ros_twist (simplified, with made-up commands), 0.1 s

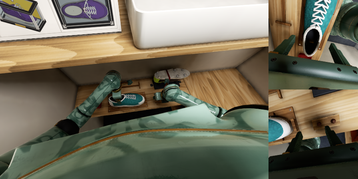R 302 -251 113, 31 -3 -95, -8 -100 0, 64. L 362 29 151, 5 -1 -100, -99 9 -5, 97. Base. Camera 88 -15 716, 46 -11 -88, -23 -97 0

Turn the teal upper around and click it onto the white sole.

right_twist: {linear: {x: 0.000, y: 0.000, z: 0.000}, angular: {x: 0.00, y: 0.00, z: 0.00}}
right_gripper: {position: 0.064}
left_twist: {linear: {x: -0.128, y: 0.020, z: 0.098}, angular: {x: -0.05, y: -0.48, z: 0.08}}
left_gripper: {position: 0.097}
cmd_vel: {linear: {x: 0.000, y: 0.000}, angular: {z: 0.00}}
